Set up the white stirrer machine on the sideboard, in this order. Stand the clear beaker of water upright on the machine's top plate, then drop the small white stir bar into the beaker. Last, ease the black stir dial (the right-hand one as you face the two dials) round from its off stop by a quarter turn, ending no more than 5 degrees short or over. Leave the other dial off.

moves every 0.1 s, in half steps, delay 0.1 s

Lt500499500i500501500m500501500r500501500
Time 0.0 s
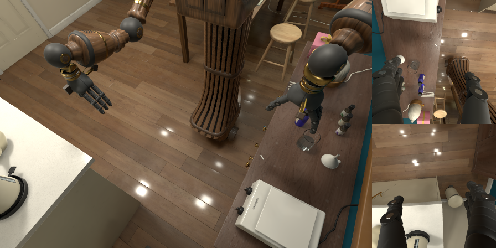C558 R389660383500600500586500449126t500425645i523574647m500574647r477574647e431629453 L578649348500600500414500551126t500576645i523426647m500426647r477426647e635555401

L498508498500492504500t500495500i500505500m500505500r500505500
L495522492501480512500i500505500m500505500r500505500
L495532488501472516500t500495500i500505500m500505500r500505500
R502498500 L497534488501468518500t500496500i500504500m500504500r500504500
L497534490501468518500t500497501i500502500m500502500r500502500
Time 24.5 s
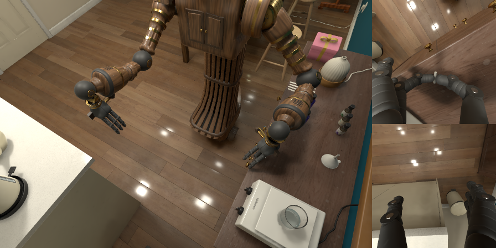C558 R390702383500600500586500449126t500425645i523574647m500574647r477574647e431672453 L573733347497600498592503540001t500512629i523414641m500493630r477416642e625683418

L500500500
hold
L500500500
hold
hold
L500484498
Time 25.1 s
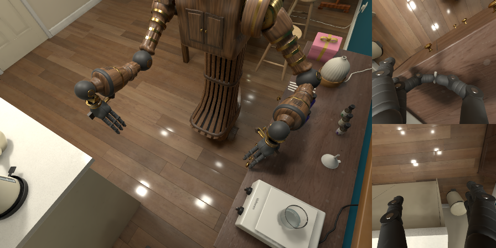C558 R389702383500600500586500449126t500425645i523574647m500574647r477574647e431672453 L573734347497600498592503540001t500512629i523417643m500493630r477418643e625683418

L500466494
L501448488496500498500
L502436480492500497500
L502424472485500493500
L501414464481500489500
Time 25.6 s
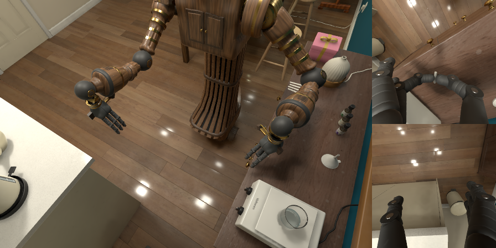C558 R390702383500600500586500449126t500425645i523574647m500574647r477574647e431672453 L574721344499600494592503540001t500512629i523417643m500493630r477418643e627678414

L501410458477498488500
L502410454477498488500
L504414448477500488500
L504422442475500488500
L505434429475500488500
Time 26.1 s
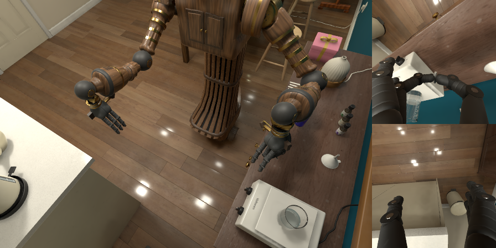C558 R389702383500600500586500449126t500425645i523574647m500574647r477574647e431672453 L574697330510596473592502540001t500512629i523417643m500493630r477418643e623674406

L504444419477500488500
L505458411477498486500
L505470407475498486500
L505482405477500490500
L507490407481500491500
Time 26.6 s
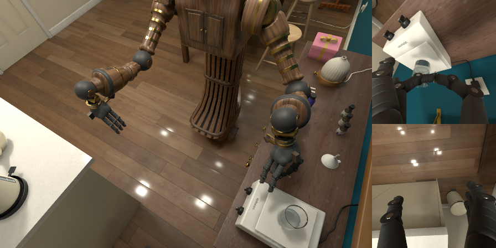C558 R389702383500600500586500449126t500425645i523574647m500574647r477574647e431672453 L576685306520586453592500540001t500512629i523417643m500493630r477418643e606678396

L507496413
L506502421496502496500
L505504429
L503506440
L504506452498500500500
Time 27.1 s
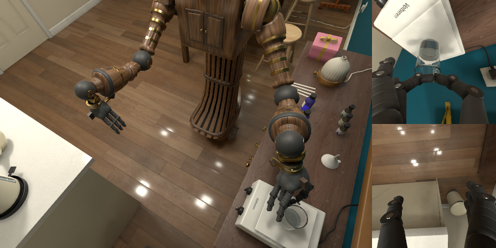C558 R389702383500600500586500449126t500425645i523574647m500574647r477574647e431672453 L577684284523582448592499540001t500512629i523417643m500493630r477418643e591675388

L503506462
L504506470
L502504478
L501502488
hold
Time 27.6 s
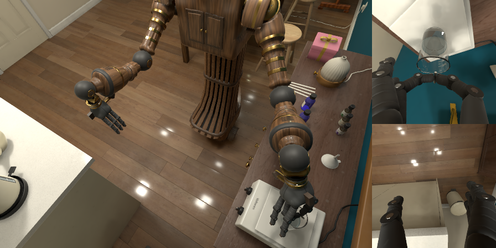C558 R389702383500600500586500449126t500425645i523574647m500574647r477574647e431672453 L578685275523582448592500540001t500512629i523417643m500493630r477418643e584670383

hold
L500498502
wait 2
Lt500498499i500501500m500502499
Lt500501500i500499500m500501500
Lt500502500i500499500m500498500
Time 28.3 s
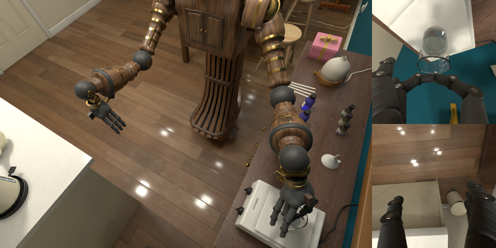C558 R389702383500600500586500449126t500425645i523574647m500574647r477574647e431672453 L578685275523582448592500540001t500512629i523417643m500493631r477418643e584670383

Lt500503500m500497500
Lt500505500i500496497m500492500r500494497
Lt500503500i500491494r500487492
Li500489492r500487491
Li500487491r500489492
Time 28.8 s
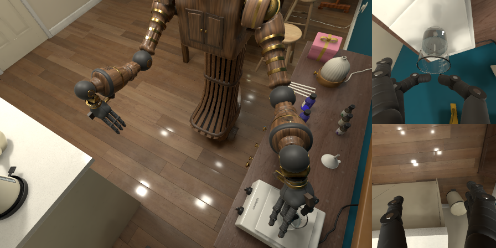C558 R389702383500600500586500449126t500425645i523574647m500574647r477574647e431672453 L578685275523582448592500540012t500517629i523411639m500487631r477410639e584670383

L498490500i500490492r500491493
L494472502i500493494r500493495
L483462507496496498500
L463460515491492493500i500496496r500498498
L447468520487488487500i500496496
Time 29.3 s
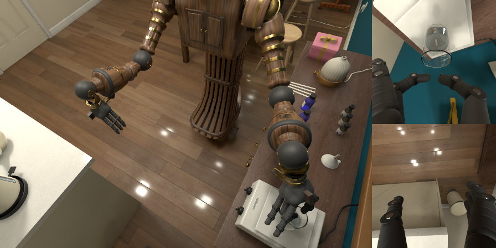C558 R390702383500600500586500449126t500425645i523574647m500574647r477574647e431672453 L575680276525581446591499542014t500517629i523402633m500485631r477399630e583669382

L439480521483482483500r500498498
L440492523479480482500r500497497
L440496523479480482500
L442498523478480480500i500496496
L440496523478478480500i500494494
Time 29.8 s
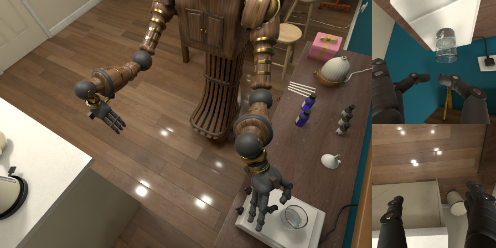C558 R389702383500600500586500449126t500425645i523574647m500574647r477574647e431672453 L560675282546565439582495557014t500517629i523402633m500485631r477400631e565676386

L440498523479478482500
L440498523479480482500
L442498523478480480500i500496496
L441496521478480480500
L439496521478480480500
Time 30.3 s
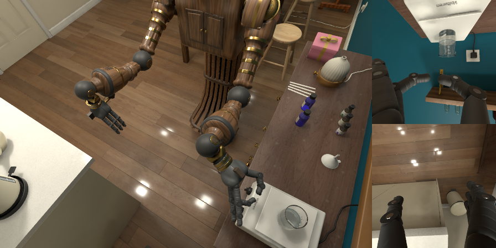C558 R389702383500600500586500449126t500425645i523574647m500574647r477574647e431672453 L544675288568542440568494573014t500517629i523401632m500485631r477400631e544679394

L440498523478480480500
L443498520481480481500
L445498518483482483500i500496496
L451496518485486487500
L459496517489492493500
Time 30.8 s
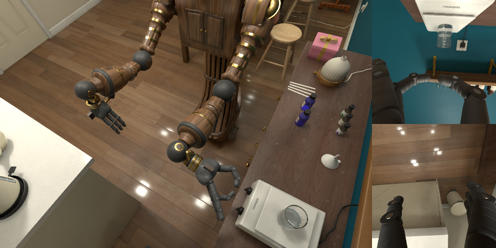C558 R389702383500600500586500449126t500425645i523574647m500574647r477574647e431672453 L528674293583518448553499585014t500517629i523402633m500485631r477400631e528670395

L473496512
L488498505i500496496
L498500502500500500500
L502500500
L502500500
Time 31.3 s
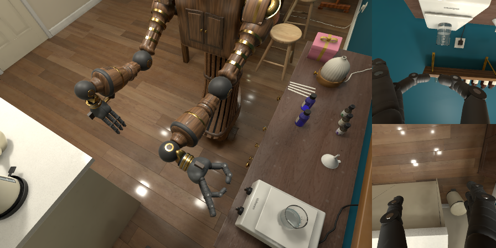C558 R390702383500600500586500449126t500425645i523574647m500574647r477574647e431672453 L523673296585515450551500586014t500517629i523402633m500485631r477400631e523664395

Li500496496
hold
R500504500 L500504500i500494494
R500514500e500516500 L500514500e500514500
R500526502e500530500 L500526500e500530500
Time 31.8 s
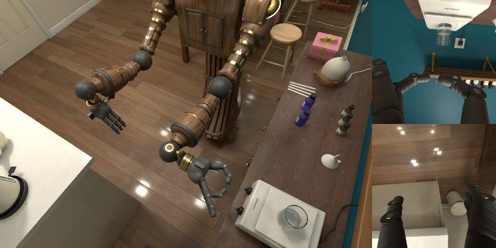C558 R389703383500600500586500449126t500425645i523574647m500574647r477574647e431672453 L523674295585515450551500586014t500517629i523402633m500485631r477400631e523664395

R500536500e500540500 L500536500i500496496e500540500
R500544500e500542500 L500544500e500542500
R502552500e502546502 L500552502e500542500
R500550500e502544502 L502550502e500540500
R500540500e500540500 L502538500e500538500
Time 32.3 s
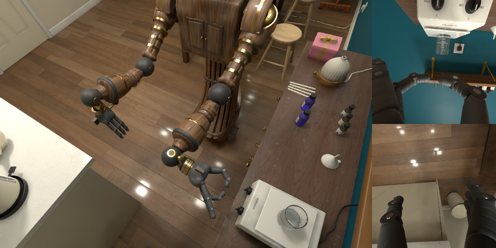C558 R390715383500600500586500449126t500425645i523574647m500574647r477574647e431682454 L523686296585515450551500586014t500517629i523402633m500485631r477400631e523674395

R500536502e500540500 L500536500i500496496e500538500
R500538502e500540500 L500538500e500540500
R500538500e500540500 L500538502e500540500
R500538500e500540500 L500538502e500540500
R502536500e500540500 L500538500i500496496e500540500
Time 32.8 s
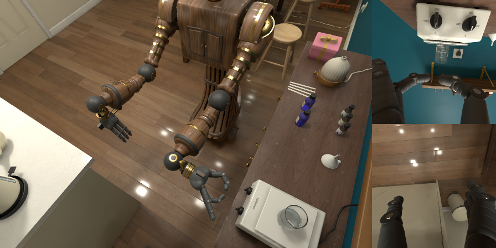C558 R389726383500600500586500449126t500425645i523574647m500574647r477574647e431693454 L523697295585515450551500586014t500517629i523402633m500485631r477400631e523685395

R502538502e500542500 L500538500e500540500
R500538500e500540500 L500538500e500540500
R500540500e500540500 L500540502e500540500
R500538500e500540500 L500540502i500496496e500540500
R500538502e500540500 L500538500e500540500
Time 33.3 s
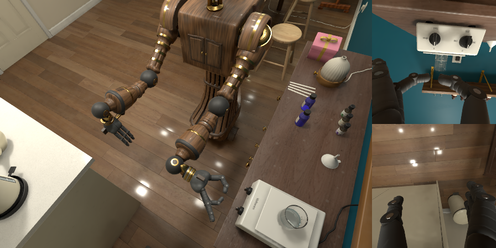C558 R389737383500600500586500449126t500425645i523574647m500574647r477574647e431704454 L523708296585515450551500586014t500517629i523402633m500485631r477400631e523697395

R500538500e500540500 L502536500e500540500
R500540500e500540500 L502538500e500540500
R500540500e500540500 L500540500i500496496e500540500
R500538502e500540500 L500538500e500540500
R500530500e500538498 L500530502e500540500
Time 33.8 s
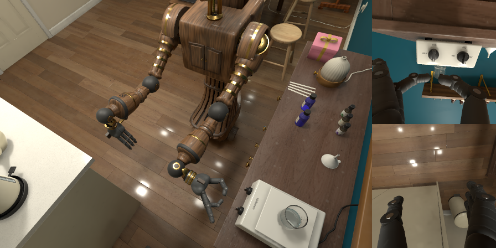C558 R389749383500600500586500449126t500425645i523574647m500574647r477574647e431716454 L523719295585515450551500586014t500517629i523402634m500485631r477400631e523708395

R500520500e500530498 L500520502e500534500
R502508500e500516498 L500510500i500496496e500518500
hold
hold
R500500502
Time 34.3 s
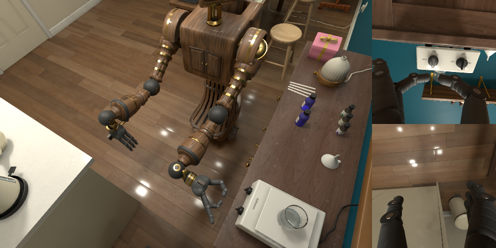C558 R390752383500600500586500449126t500425645i523574647m500574647r477574647e431722453 L523723295585515450551500586014t500517629i523403634m500485631r477400631e523714395

Li500496497
Lt500502504i500495496m500504501
Lt500494507i500503502m500507502r500504504
Lt500493507i500511508m500507502r500512509
Lt500494505i500513509m500507502r500509507
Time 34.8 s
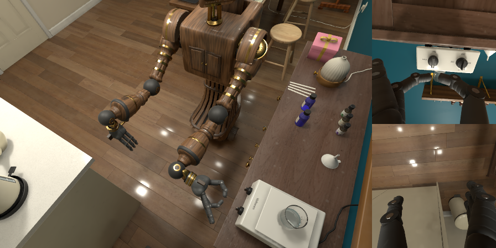C558 R390752383500600500586500449126t500425645i523574647m500574647r477574647e431722453 L523723295585515450551500586009t500516634i523403634m500489632r477402633e523714395

Lt500497503i500517510m500506502r500516510
Lt500499503i500517509m500503503r500517510
L500498502t500500502i500518508m500500503r500517509
Li500518507m500498504r500518508
Lt500501501i500518506m500497504r500518507
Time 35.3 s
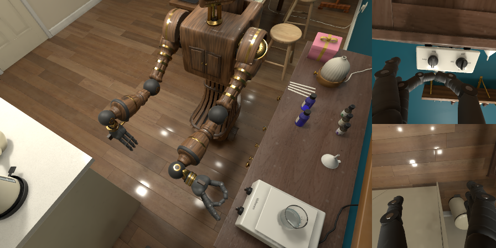C558 R389752383500600500586500449126t500425645i523574647m500574647r477574647e431722453 L523723295585515450551500586000t500512639i523427648m500494636r477424647e523714395

Li500519505m500497504r500519506
Lt500501501i500519504m500496504r500516504
Lt500502502i500516502m500496504
Lt500504503i500511501m500496504r500507501
Lt500505504i500508500m500496504r500506500
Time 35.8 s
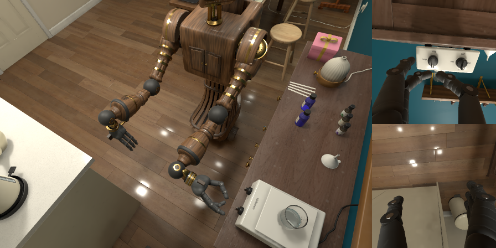C558 R389752383500600500586500449126t500425645i523574647m500574647r477574647e431722453 L523723296585515450551500586008t500514641i523454654m500488643r477447654e523715395

L510502493t500504503i500506499m500496503r500506500
L523506486t500503502i500505499r500505500
L533508481i500505499r500506500
L535508479i500506499r500506499
L531504482i500506498r500505499
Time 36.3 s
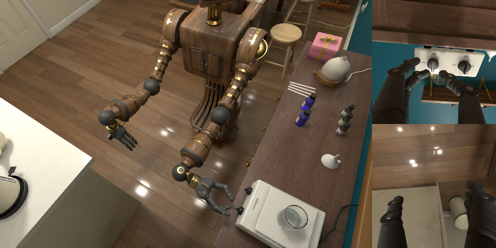C558 R390752383500600500586500449126t500425645i523574647m500574647r477574647e431722453 L528725292585515450551500586018t500519645i523463653m500484647r477456655e525715394

L523502486i500505498r500505499
L517502491i500505498r500506499
L513502493i500505498r500506499
L508500495i500506498r500506498
Li500505497r500505498
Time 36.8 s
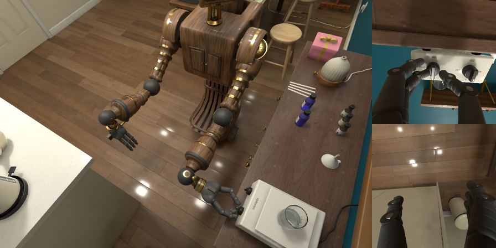C558 R389752383500600500586500449126t500425645i523574647m500574647r477574647e431722453 L533726289585515450551500586018t500520645i523472650m500484647r477465653e529715391

Li500505497r500505498
Li500504497r500505498
Lr500497498
Li500508500r500514497
L500500502i500507500r500514497
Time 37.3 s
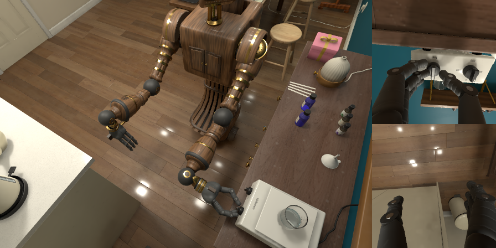C558 R389752383500600500586500449126t500425645i523574647m500574647r477574647e431722453 L533725289585515450551500586018t500520645i523479646m500484647r477471650e529715391

hold
hold
hold
hold
hold
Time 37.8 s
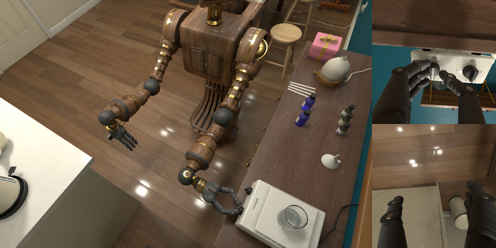C558 R389752383500600500586500449126t500425645i523574647m500574647r477574647e431722453 L533726289585515450551500586018t500520645i523485647m500484647r477485647e529715391

hold
hold
Lt500486498m500513496
Lt500480494m500516493
Lm500516493
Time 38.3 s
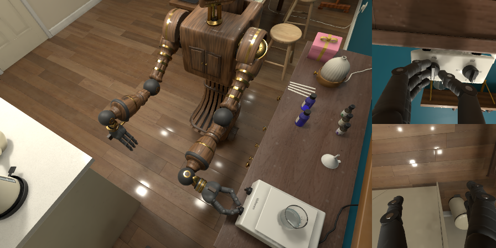C558 R389752383500600500586500449126t500425645i523574647m500574647r477574647e431722453 L533726289585515449551500586009t500514644i523485647m500487646r477485647e529715391

Lt500485494m500516493
Lt500478489
Lm500516492
Lm500517492
Lt500481490m500519491
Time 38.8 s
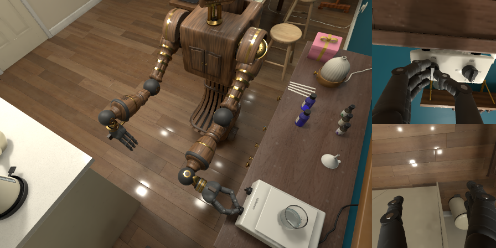C558 R390752383500600500586500449126t500425645i523574647m500574647r477574647e431722453 L534726289585515450551500586003t500507643i523485647m500486646r477485647e529716392

hold
hold
L498498496508502495500
L498498496517504489500
L498500496533506481500
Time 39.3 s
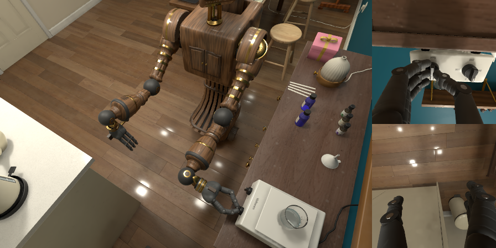C558 R390752383500600500586500449126t500425645i523574647m500574647r477574647e431722453 L534726289585515450551495586003t500507643i523485647m500486646r477485647e529716391

L498500496546508474500
L498500496554510470500
L498500496558512465500
L498502496560512465500
L498502496560510465500
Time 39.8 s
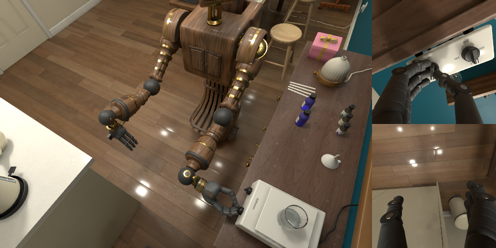C558 R390752383500600500586500449126t500425645i523574647m500574647r477574647e431722453 L534725289585515450550446568003t500507643i523485647m500486646r477485647e529715391

L498504496560510465500
L498504496560512465500
L498506498560512465500
L498506498558510467500
L498506498556510468500
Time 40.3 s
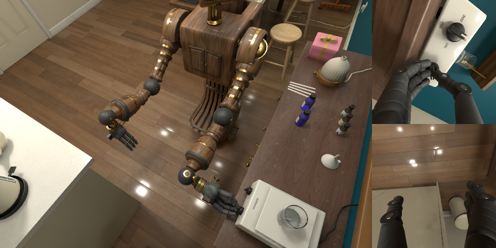C558 R390752383500600500586500449126t500425645i523574647m500574647r477574647e431722453 L534725289585514449529407523003t500507643i523485647m500486646r477485647e529715391

L500508498554510470500
L500508500540506477500
L500508500525504486500
L500508500513502493500
hold
